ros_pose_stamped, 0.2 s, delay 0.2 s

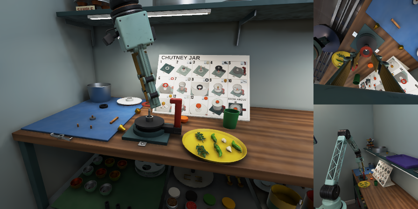R 723 -219 129, -17 -22 -96, 79 -61 0, 50. Camera 416 180 266, 55 -78 -30, -81 -58 1
pose: {position: {x: 0.7227, y: -0.2186, z: 0.1290}, orientation: {x: 0.889, y: 0.437, z: -0.124, w: 0.061}}
gripper: {position: 0.0504}

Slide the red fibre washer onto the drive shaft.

pose: {position: {x: 0.7226, y: -0.2179, z: 0.0943}, orientation: {x: 0.890, y: 0.437, z: -0.117, w: 0.057}}
gripper: {position: 0.0447}
